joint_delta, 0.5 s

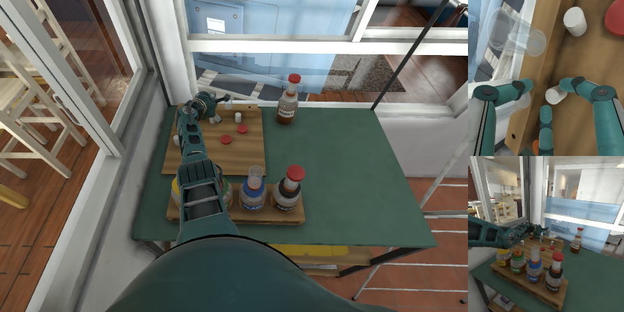R joints -7 48 37 -70 -34 -104, 784 -16 58, 52 -25 -82, -74 35 -58, 44, tips 0 -30 153, 27 15 153, -26 15 153. Torso joints 610. Base. Head -8 55. Camera 102 -10 714, 57 -8 -82, -14 -99 0

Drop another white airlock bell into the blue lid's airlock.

R501508478480507525489t500504500i496498500m504498500 B500500500 E501500
